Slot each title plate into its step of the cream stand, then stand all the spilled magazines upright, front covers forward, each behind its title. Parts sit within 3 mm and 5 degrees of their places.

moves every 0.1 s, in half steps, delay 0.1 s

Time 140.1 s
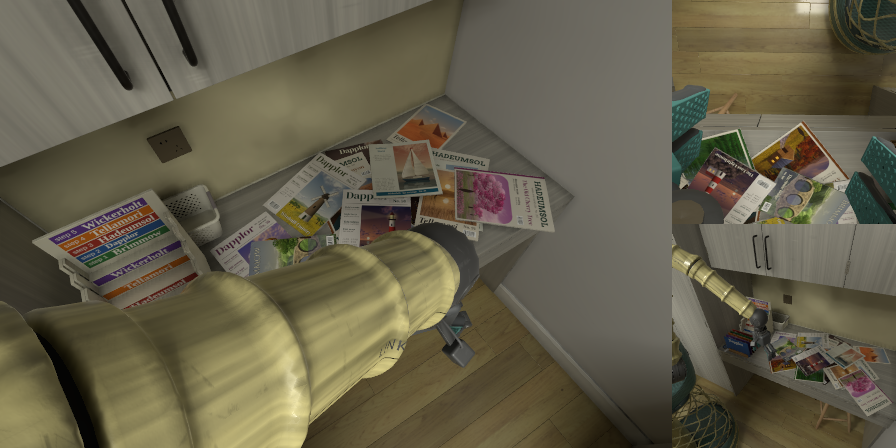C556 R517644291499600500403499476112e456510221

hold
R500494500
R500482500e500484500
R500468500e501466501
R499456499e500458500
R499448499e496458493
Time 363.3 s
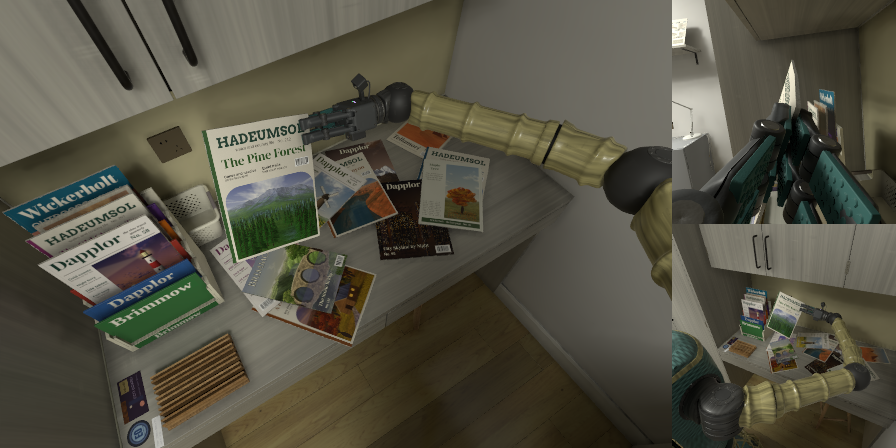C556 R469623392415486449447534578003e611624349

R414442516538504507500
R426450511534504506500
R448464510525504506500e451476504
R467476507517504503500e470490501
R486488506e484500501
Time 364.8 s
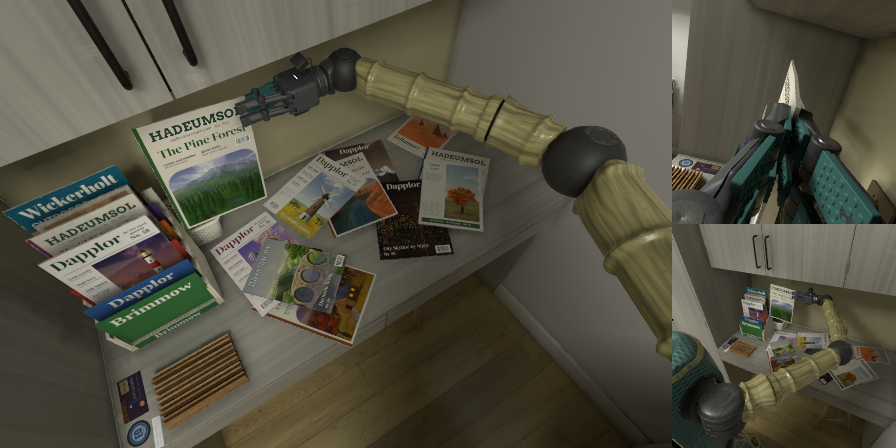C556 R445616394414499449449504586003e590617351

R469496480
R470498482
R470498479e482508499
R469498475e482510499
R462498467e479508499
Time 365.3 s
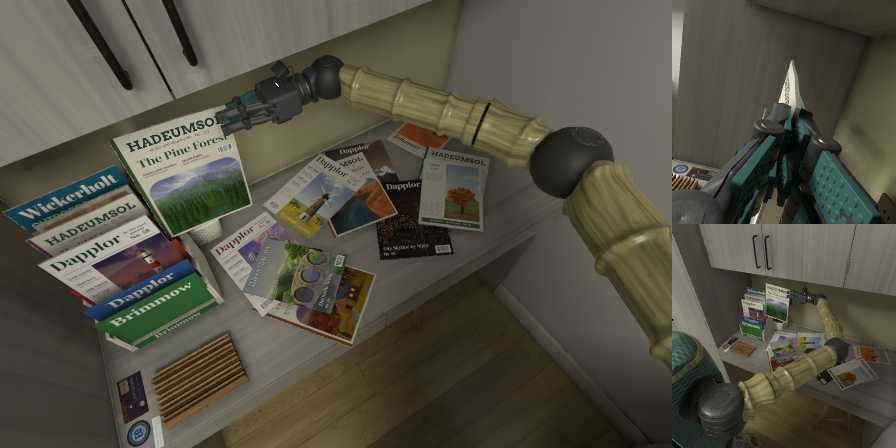C556 R436616389414499449449504586003e585618351

R453498459e476504499
R446496455e472504497
R442492456497500503500e465506496
R434488456e452502494
R426484455499500504500e448506490
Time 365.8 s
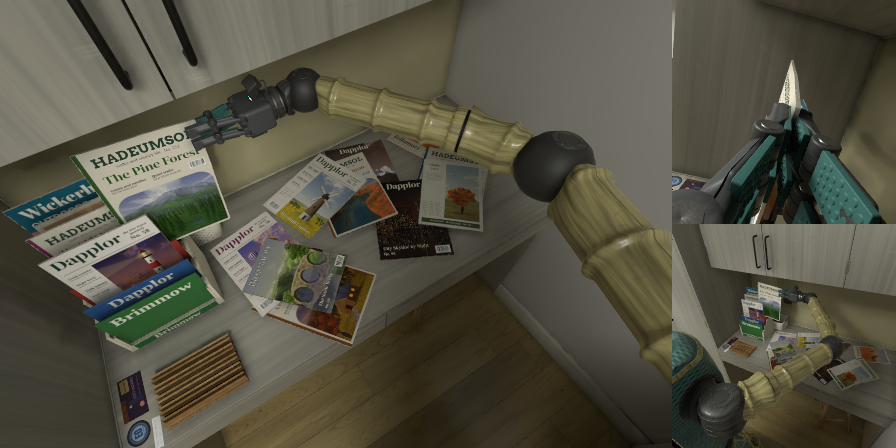C556 R423615378414498449449505586003e578618350

R424482452497500506500
R425484453
R429484458499502504500
R436484462499502504500e451502487
R452490469e460506489
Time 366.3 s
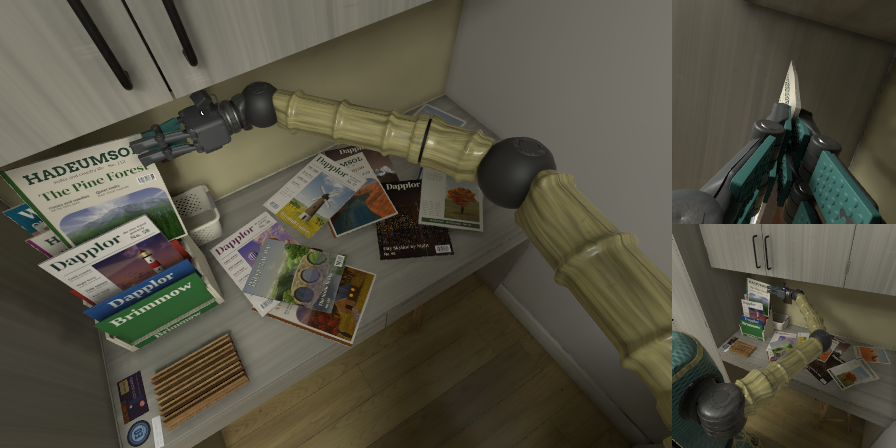C556 R403611366414495449449504586003e562618347

R466496477e472504492
R483498489e484502496
Re493504499
hold
hold
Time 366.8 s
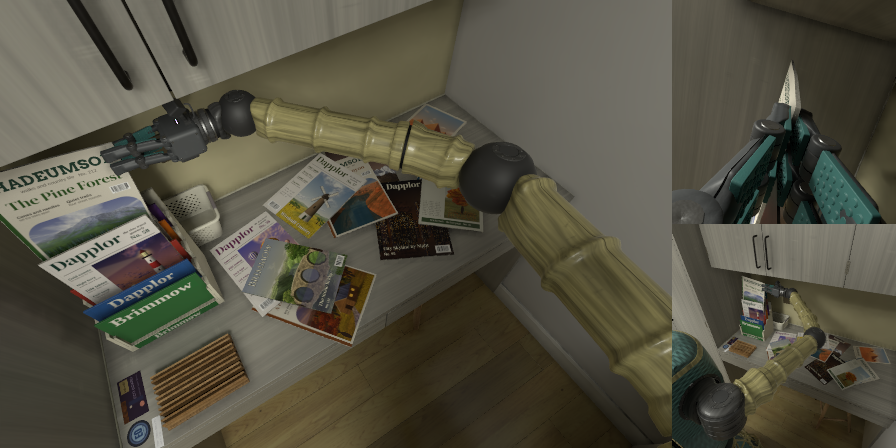C556 R395610361414494449449504586003e556618346

R492504514499498501500
R483512525500494503500
R486528517
R494544503
R503550500
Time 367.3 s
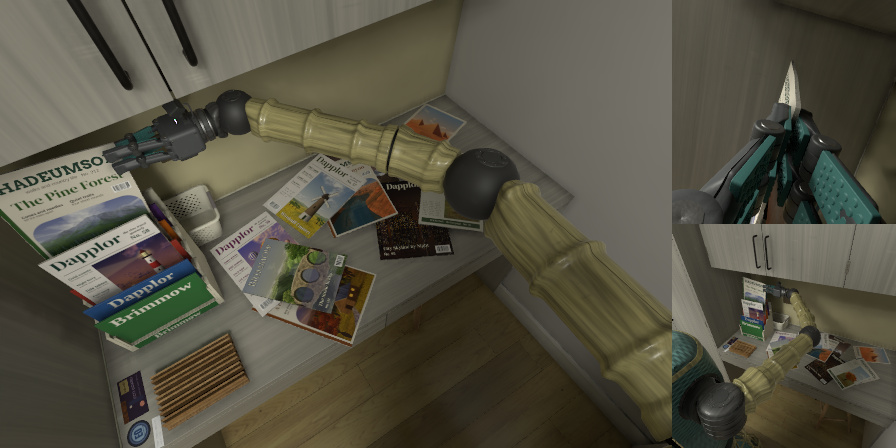C556 R392615365416494447446504584003e549619343

R506548500e500534494
R504536501e504524496
R507522501e506514500
R511512503e508512500
R513514504e508514500
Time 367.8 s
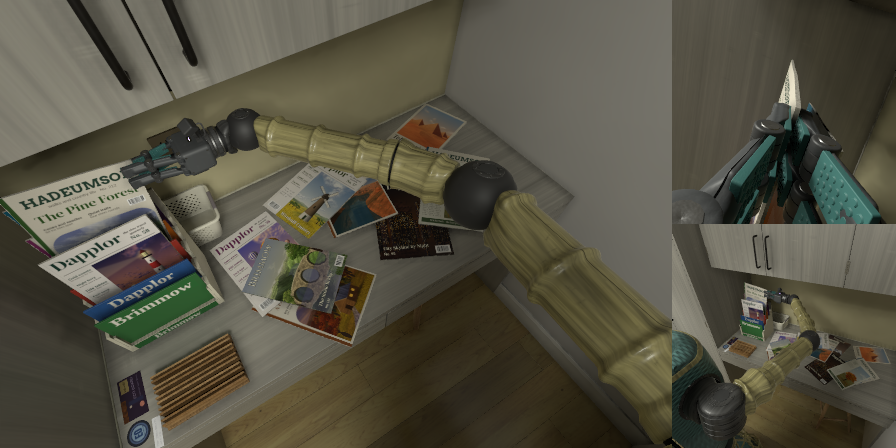C556 R393625365415494447447504585003e550625343

R507526504e503516497
R500538500e497522494
R492542494500500497500e490520493
R489542489501500496500e487516493
R487536487503500497500e487510493
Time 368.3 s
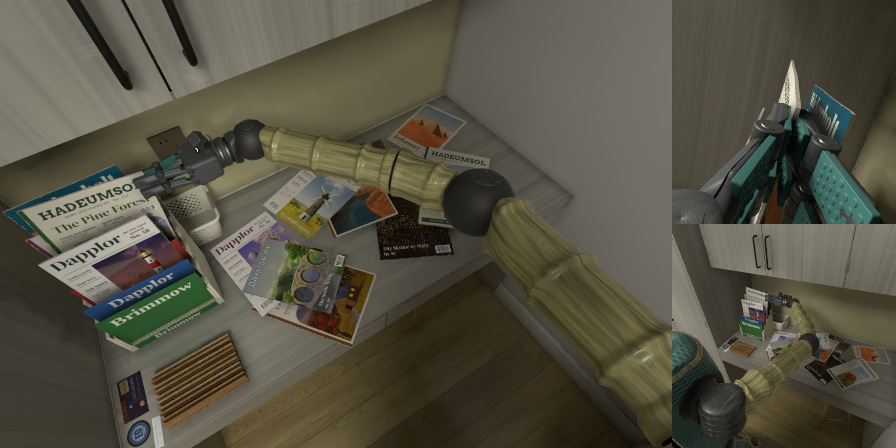C556 R393635365415496447447504585003e549630341

R489530489501500499500e487510493
R493516493e493508496
R499504499500500500500e499504499
Re500502500
hold
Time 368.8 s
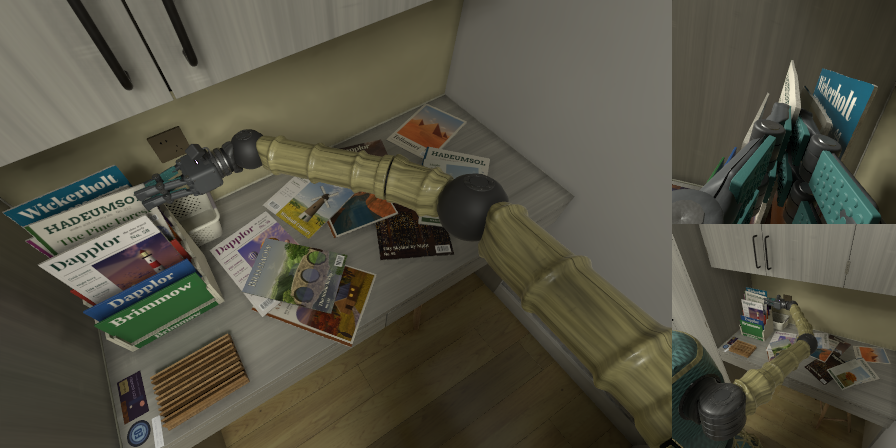C556 R392640364415498447447504585003e548631341

hold
R499502499
R499508499
R500510497
R501510499
R500510500
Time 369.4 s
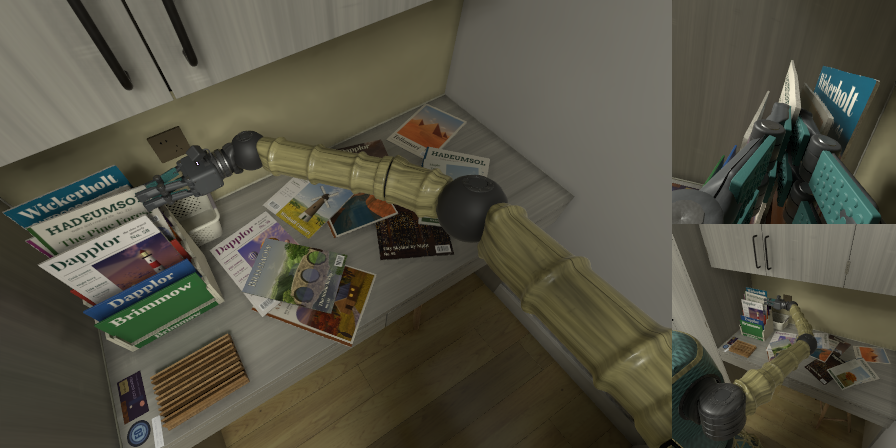C556 R392641363415498447447504585003e548631340

R500510500
R500510497
R501510499
R500498500
hold
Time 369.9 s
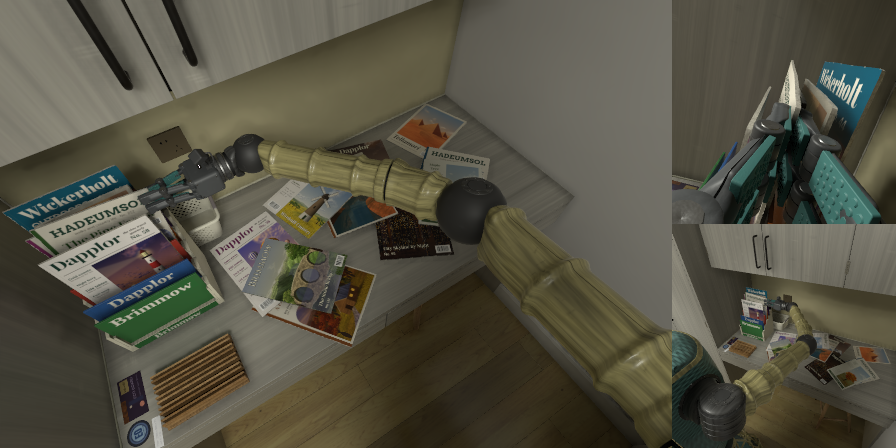C556 R392643363415498447447503585003e547632340

hold
hold
hold
hold
R500500500500500500515
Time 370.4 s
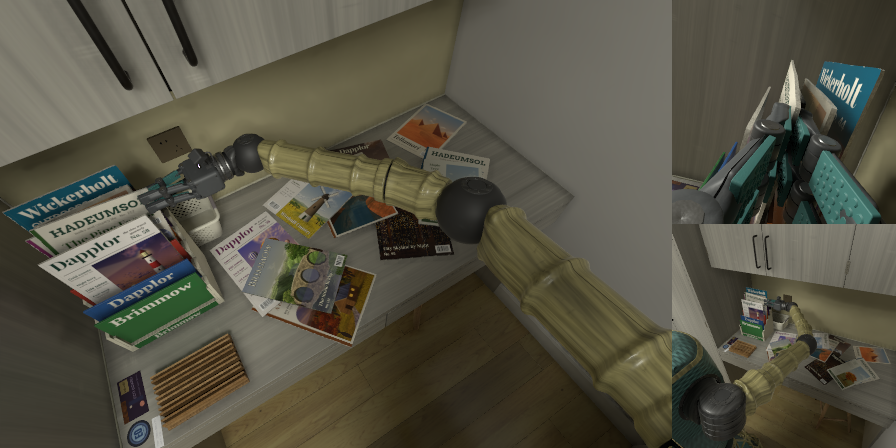C556 R392643364415498447447504585003e547632340

hold
hold
hold
R506500503500500497500
R523500511504500493500
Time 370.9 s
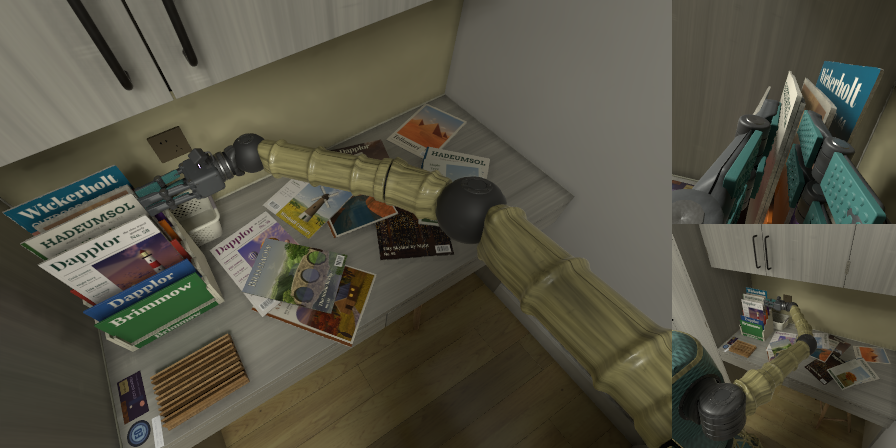C556 R392643364415498447447504585018e547632340

R540498523508500489537
R552500533510500484500
R557500537510500482500
R555500535510500482500e541456521
R548500528510498484500e534466514
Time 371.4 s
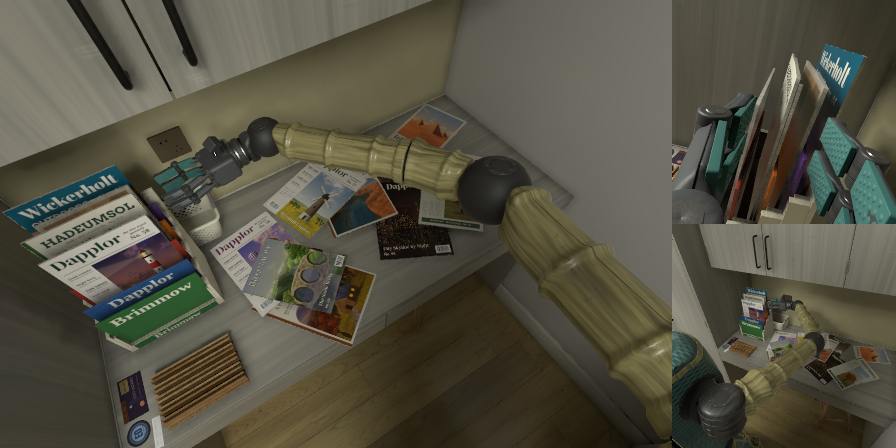C556 R403644370416512447448504585055e557623345

R535500521507498487500e523476508
R521500513504500493500e513484507
hold
R501500499501500499500
hold
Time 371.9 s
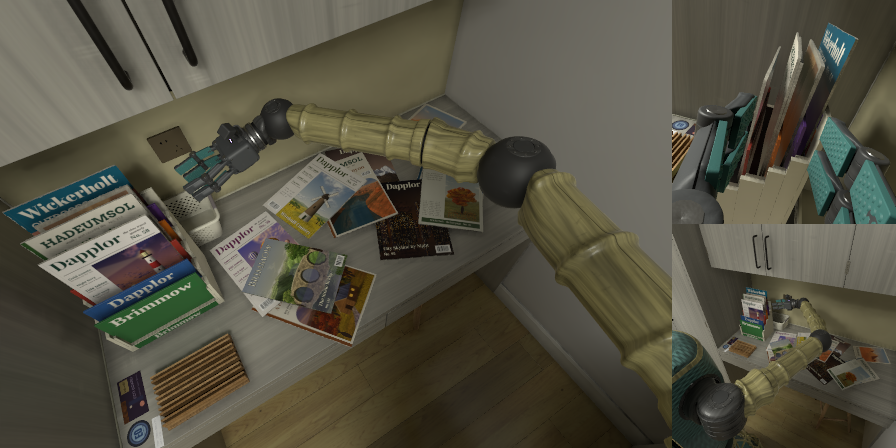C556 R411644376417522448448504585055e563618348

hold
R516500510
R535500521
R558498530
R575498533e559502511
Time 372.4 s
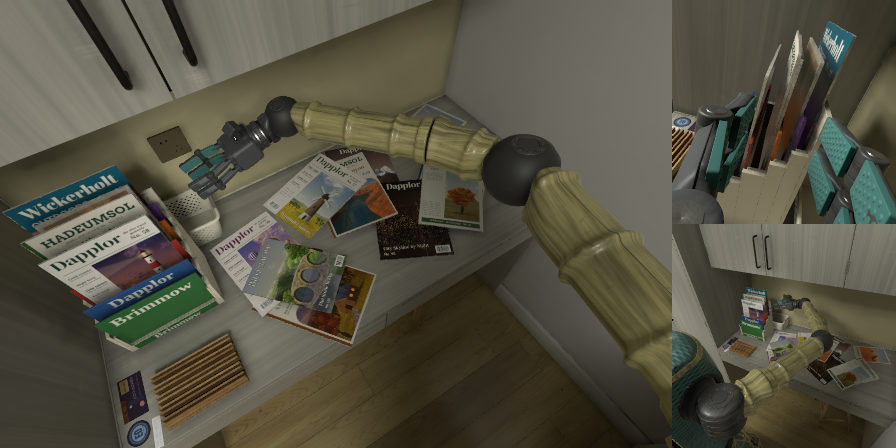C556 R415644378417523448448504585055e566617348

R588500528e578504510
R595502513e588502511
R600504490e605500509
R605504469e619500503
R606504456e622500497
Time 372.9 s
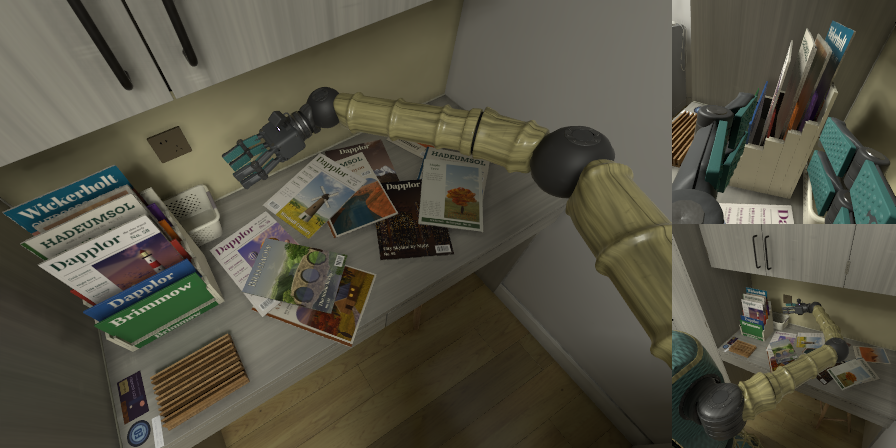C556 R439644382417523449448504585055e589617351

R603504451e620498490
R600506448e615498484
R599504446e612498479
R599504446
R595504448
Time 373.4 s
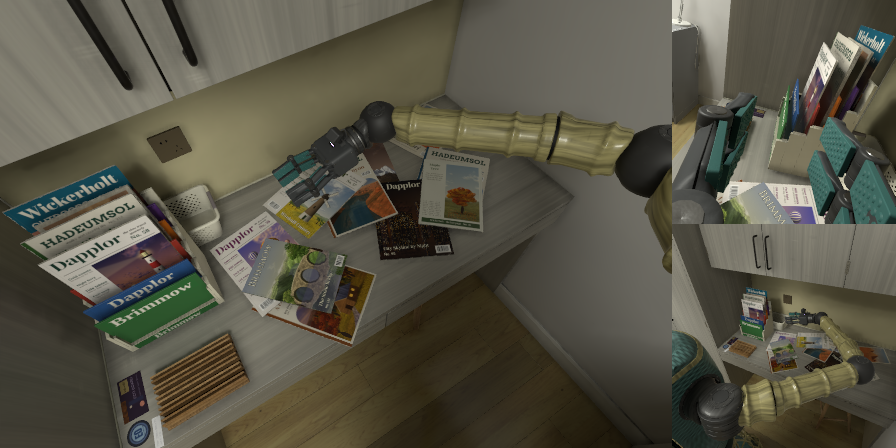C556 R467646369417523449449504586055e623616348

R582504455
R566504465e568500475
R545504475e544506482
R530502482
R514500492
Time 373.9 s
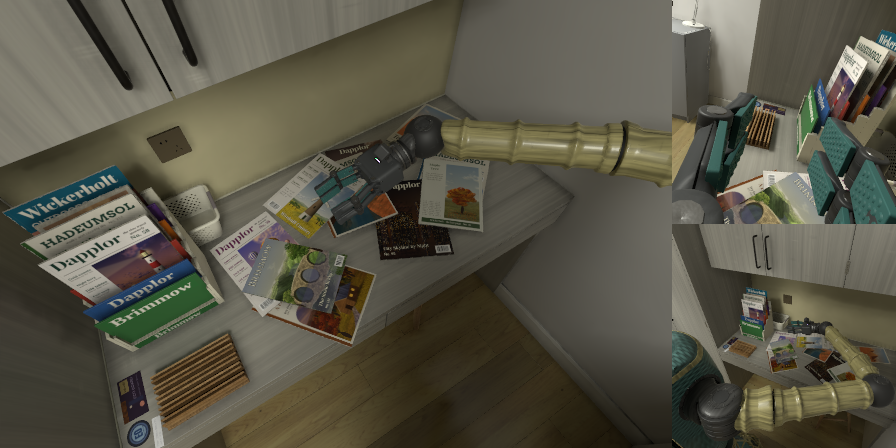C556 R488647359417523449448504586055e645615341

R503500497
hold
hold
hold
hold
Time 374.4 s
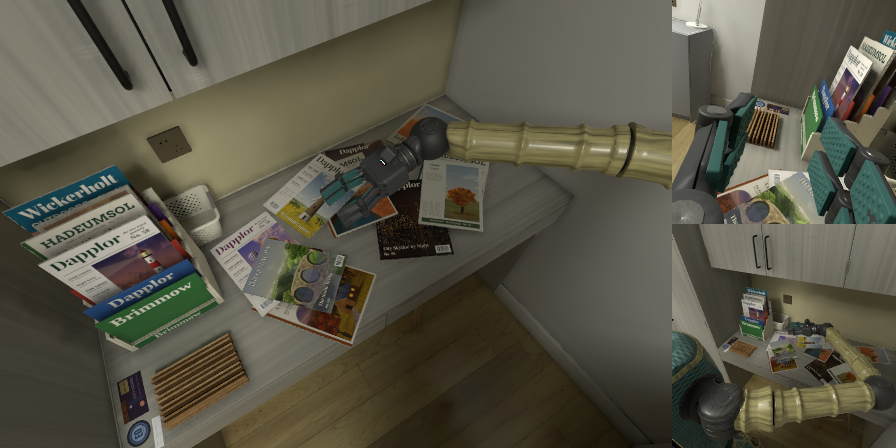C556 R490647358417523448448504585055e646615340

R497498503501502501500
R493496507503504506500
R490494510506508508500
R487490513507512510500
R486488517508514511500
R486490520510516513500
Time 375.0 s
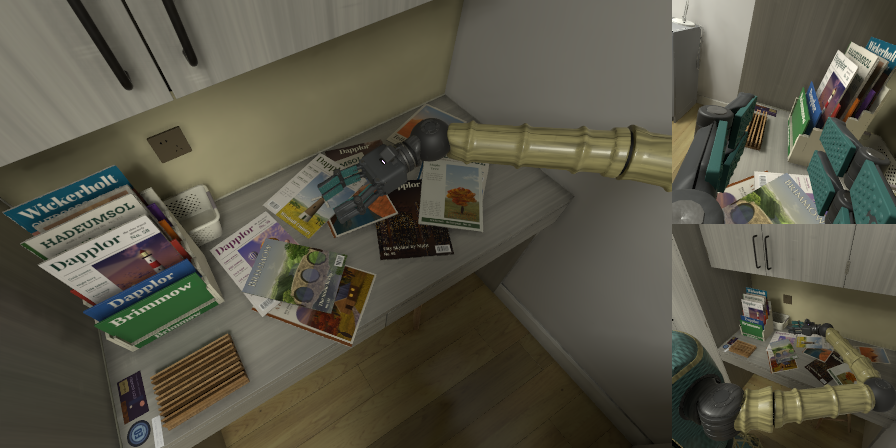C556 R488646360413520454453498588055e647617340

R486488525511520514500
R487486533514524514500
R489486537516526516500
R491486542518530516500e517518489
R496488547518532513500e517516489
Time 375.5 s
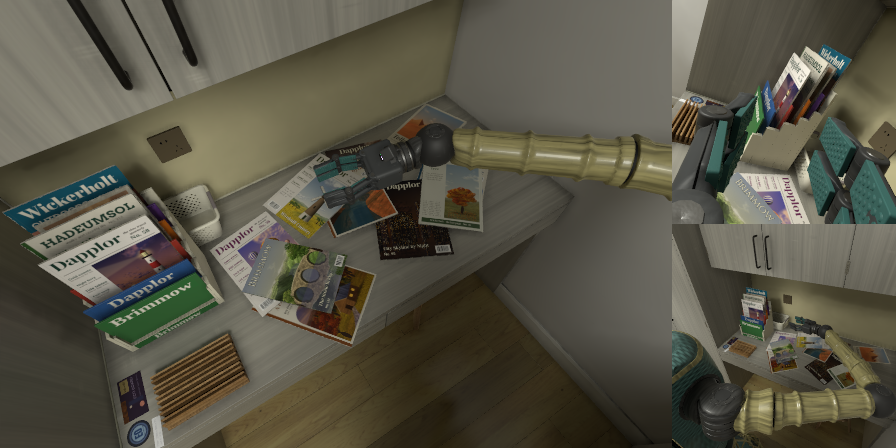C556 R484643368404512474472482594055e650621338

R503486551520534511500e518518487
R510488555520538508500
R518492558521540504500
R524496561523542503500
R531498562521542499500
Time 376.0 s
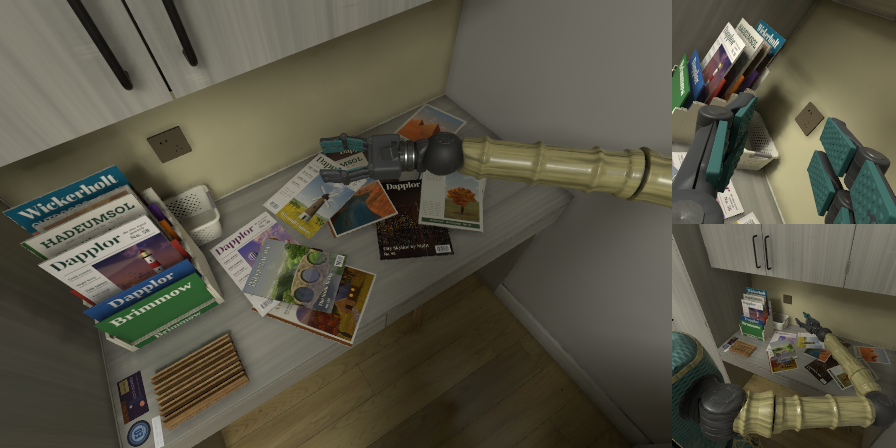C556 R486640383400505508505463593055e655626334

R541502561521544493500e523516483
R551506559520544489500e525518480
R558514555518544484500e524524479
R565516554517544480500e524522479
R569520547514542477500e523520480
